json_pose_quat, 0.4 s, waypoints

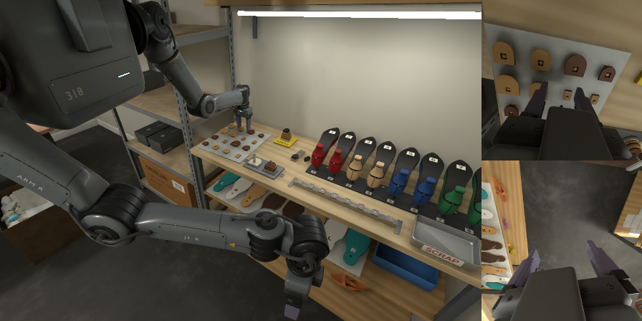R 584 -90 115, 0 0 -100, 0 -100 0, 94. L 133 745 67, 0 0 -100, 97 -24 0, 54. Base. Camera 577 -374 699, -32 75 -59, 93 36 -4
{"right": {"position": [0.584, -0.090, 0.115], "rotation": [0.000, -1.000, 0.000, 0.000], "gripper": 0.094}, "left": {"position": [0.133, 0.745, 0.067], "rotation": [0.003, 0.786, 0.618, 0.000], "gripper": 0.054}, "base": [0.000, 0.000, 0.000]}

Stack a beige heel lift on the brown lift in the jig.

{"left": {"position": [0.094, 0.791, 0.058], "rotation": [0.001, 0.785, 0.619, 0.002]}}
